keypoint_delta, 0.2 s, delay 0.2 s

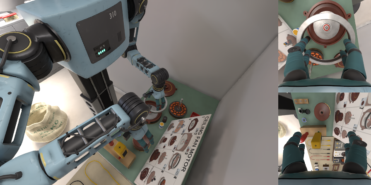R -23 512 171, -1 100 1, 80 1 -60, 112, tips 19 -66 131, 19 66 131, -19 66 131, -19 -66 131. L 93 666 438, 1 100 0, -44 0 90, 91, tips 18 56 135, 19 -51 136, -19 -48 137, -19 53 134. Base. Camera 1583, -2 79 61, 100 2 0

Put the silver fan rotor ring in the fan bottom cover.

R500500500500500500500500500t500500500i500500500m500500500r500500500 L470561490513501526486500472t507538477i500448467m500445466r500547471 B500500500
